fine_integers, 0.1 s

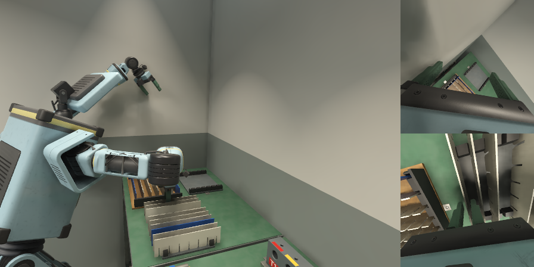R 364 -367 55, 0 0 -100, -54 -84 0, 18. L 666 66 540, 61 -18 -77, 2 -97 25, 110. Base. Camera -339 -1067 580, 79 59 -20, 60 -80 3
36380,-36715,5518,-30126,8816,-24,1750,66553,6606,53963,27529,1515,9315,11000,0,0,0

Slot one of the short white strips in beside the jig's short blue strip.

36379,-36716,5598,-30164,8687,-22,0,66528,6593,53967,27525,1519,9309,11000,-1,4,0
